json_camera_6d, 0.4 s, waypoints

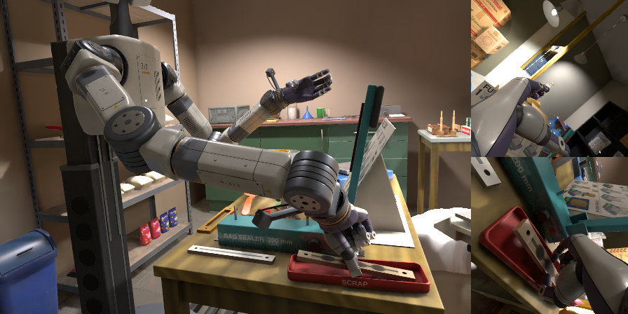R 217 197 582, 47 88 2, 28 -17 95, 11, tips 18 28 107, 18 64 108, 7 45 62, -10 43 56, -22 41 51. L 216 -233 988, -7 4 -100, -96 27 8, 96, tips 15 12 123, 21 -106 124, 4 -106 125, -13 -107 122, -28 -104 102. Base. Camera 317, -6 -99 -16
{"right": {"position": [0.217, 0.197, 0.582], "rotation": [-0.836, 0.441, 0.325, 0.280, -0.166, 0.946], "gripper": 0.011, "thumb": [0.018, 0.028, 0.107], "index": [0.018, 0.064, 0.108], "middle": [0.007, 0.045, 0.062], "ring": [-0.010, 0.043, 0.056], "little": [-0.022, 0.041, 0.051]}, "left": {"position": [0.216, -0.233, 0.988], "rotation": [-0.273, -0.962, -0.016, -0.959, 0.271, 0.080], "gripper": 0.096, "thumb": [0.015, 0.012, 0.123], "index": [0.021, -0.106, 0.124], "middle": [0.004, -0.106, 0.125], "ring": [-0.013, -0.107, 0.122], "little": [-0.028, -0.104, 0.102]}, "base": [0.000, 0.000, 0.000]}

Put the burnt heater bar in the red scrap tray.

{"right": {"position": [0.217, 0.197, 0.582], "rotation": [-0.836, 0.441, 0.326, 0.281, -0.166, 0.945], "gripper": 0.017, "thumb": [0.018, 0.023, 0.107], "index": [0.017, 0.069, 0.108], "middle": [0.007, 0.045, 0.063], "ring": [-0.010, 0.044, 0.056], "little": [-0.021, 0.041, 0.051]}, "left": {"position": [0.216, -0.233, 0.988], "rotation": [-0.273, -0.962, -0.016, -0.959, 0.271, 0.080], "gripper": 0.096, "thumb": [0.015, 0.012, 0.123], "index": [0.021, -0.106, 0.124], "middle": [0.004, -0.106, 0.125], "ring": [-0.013, -0.107, 0.122], "little": [-0.028, -0.104, 0.102]}, "base": [0.000, 0.000, 0.000]}
